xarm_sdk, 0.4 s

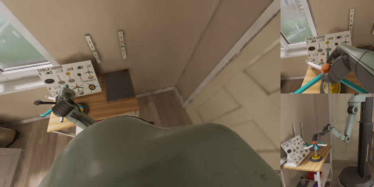R 619 282 236, 35 61 -71, 86 -51 -2, 28, tips 20 23 148, 19 89 150, 8 52 88, -13 49 78. Base. Camera 89 -33 822, 45 -25 -86, -49 -87 0
arm.set_servo_cartesian([619.1, 282.4, 236.0, -178.7, -44.8, 58.2])
arm.set_gripper_position(209)
arm.move_thumb(19.6, 23.0, 148.3)
arm.move_index(19.1, 88.9, 149.9)
arm.move_middle(8.4, 51.9, 88.5)
arm.move_ring(-13.4, 49.2, 77.7)
base.move(0.0, 0.0, 0.0)

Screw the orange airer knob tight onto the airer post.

arm.set_servo_cartesian([620.3, 291.4, 241.4, -176.0, -43.2, 56.4])
arm.set_gripper_position(207)
arm.move_thumb(19.6, 24.0, 148.3)
arm.move_index(19.0, 88.5, 149.8)
arm.move_middle(7.4, 52.9, 89.5)
arm.move_ring(-13.5, 48.3, 79.3)
